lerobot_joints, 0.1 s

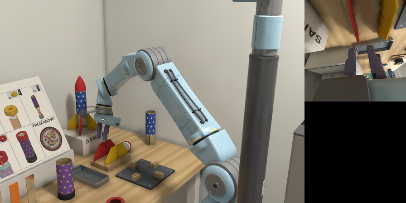R joints 11 43 -6 80 0 75 43, 637 -102 111, 0 26 -96, -100 0 0, 22. Torso joints 455. Camera -258 825 660, 54 -78 -30, -82 -57 1
{"j1.pos": 11.1, "j2.pos": 42.9, "j3.pos": -6.4, "j4.pos": 79.9, "j5.pos": 0.5, "j6.pos": 74.7, "j7.pos": 42.6, "grip.pos": 31, "t1.pos": 455.3}

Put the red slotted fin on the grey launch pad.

{"j1.pos": 11.1, "j2.pos": 43.1, "j3.pos": -6.4, "j4.pos": 80.1, "j5.pos": 0.7, "j6.pos": 74.1, "j7.pos": 42.6, "grip.pos": 31, "t1.pos": 455.2}
